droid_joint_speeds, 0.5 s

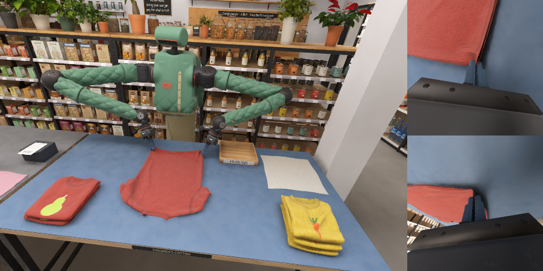R joints 95 43 -123 139 -139 50 20, 519 -48 39, 30 40 -87, -94 1 -33, 3. L joints 65 79 -90 139 61 -48 -29, 521 267 39, 30 -41 -86, -94 1 -33, 3. Torso joints 651. Base. Camera 1506 323 711, -87 -5 -49, -9 100 5

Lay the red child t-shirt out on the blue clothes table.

[0.00, -0.03, -0.02, -0.02, 0.15, -0.01, -0.02, 0.73, -0.01, -0.03, -0.01, 0.00, 0.06, -0.12, 0.04, 0.73, 0.000, 0.000, 0.000, 0.000]
